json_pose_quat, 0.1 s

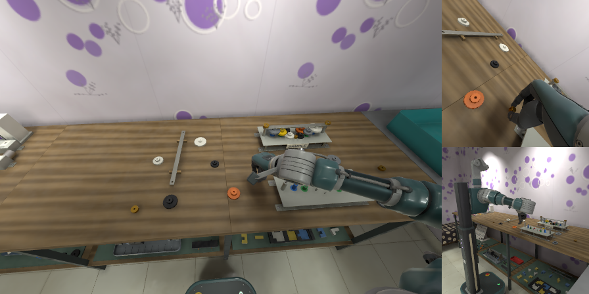R 440 -163 76, 1 0 -100, 97 25 1, 2, tips 15 34 125, 16 58 126, 6 44 67, -9 41 60, -21 40 54. Base. Camera 131 -10 591, 67 -5 -74, -7 -100 0
{"arm": {"position": [0.440, -0.163, 0.076], "rotation": [0.002, 0.613, 0.790, 0.003], "gripper": 0.002, "thumb": [0.015, 0.034, 0.125], "index": [0.016, 0.058, 0.126], "middle": [0.006, 0.044, 0.067], "ring": [-0.009, 0.041, 0.060], "little": [-0.021, 0.040, 0.054]}, "base": [0.000, 0.000, 0.000]}

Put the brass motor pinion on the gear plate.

{"arm": {"position": [0.436, -0.176, 0.124], "rotation": [0.001, 0.613, 0.790, 0.002], "gripper": 0.000, "thumb": [0.016, 0.039, 0.123], "index": [0.017, 0.053, 0.124], "middle": [0.006, 0.044, 0.068], "ring": [-0.010, 0.041, 0.060], "little": [-0.021, 0.041, 0.054]}}
